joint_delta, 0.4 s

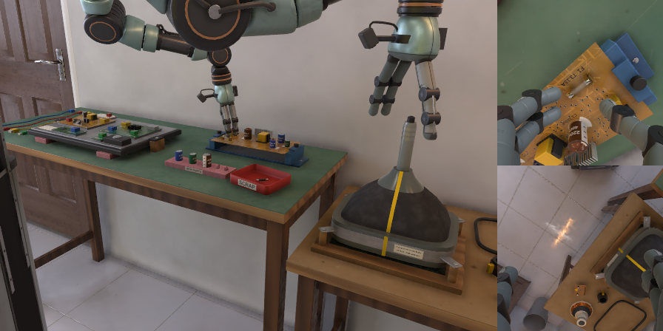R joints 40 -12 70 -9 -110 -86, 603 -145 270, 0 0 -100, 0 100 0, 126, tips 0 -75 146, 12 74 147, -12 74 147. L joints -6 41 82 41 -69 -88, 410 506 81, 14 3 -99, -11 99 2, 39, tips 0 29 145, 12 -27 147, -12 -27 147. Torso joints 916. Base. Camera 264 -701 408, 16 92 -35, 99 -17 2

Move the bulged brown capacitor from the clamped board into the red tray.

R500500501500500500500 L638461396470394301505t500502500i500498500m500498500 B500500500
